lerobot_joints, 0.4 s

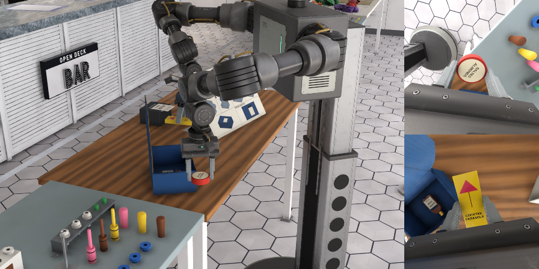R joints 94 37 -124 136 -73 -30 39, 381 -294 177, 18 -11 -98, -53 -85 0, 44. L joints 92 31 -112 116 -70 -8 73, 445 218 182, 0 0 -100, 99 -16 0, 57. Torso joints 847. Base. Camera 833 1615 924, -25 -89 -39, -96 27 -1
{"right_j1.pos": 94.0, "right_j2.pos": 36.7, "right_j3.pos": -124.4, "right_j4.pos": 136.3, "right_j5.pos": -72.8, "right_j6.pos": -29.6, "right_j7.pos": 39.2, "right_grip.pos": 40, "left_j1.pos": 91.5, "left_j2.pos": 31.4, "left_j3.pos": -112.2, "left_j4.pos": 115.7, "left_j5.pos": -70.2, "left_j6.pos": -7.8, "left_j7.pos": 73.4, "left_grip.pos": 51, "t1.pos": 847.4, "forward.pos": 0.0, "left.pos": 0.0, "turn_left.pos": 0.0}

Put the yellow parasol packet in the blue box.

{"right_j1.pos": 94.1, "right_j2.pos": 37.2, "right_j3.pos": -124.3, "right_j4.pos": 136.4, "right_j5.pos": -72.6, "right_j6.pos": -29.4, "right_j7.pos": 38.9, "right_grip.pos": 39, "left_j1.pos": 91.0, "left_j2.pos": 13.9, "left_j3.pos": -110.9, "left_j4.pos": 104.0, "left_j5.pos": -69.6, "left_j6.pos": -3.9, "left_j7.pos": 94.2, "left_grip.pos": 49, "t1.pos": 845.9, "forward.pos": 0.0, "left.pos": 0.0, "turn_left.pos": 0.0}
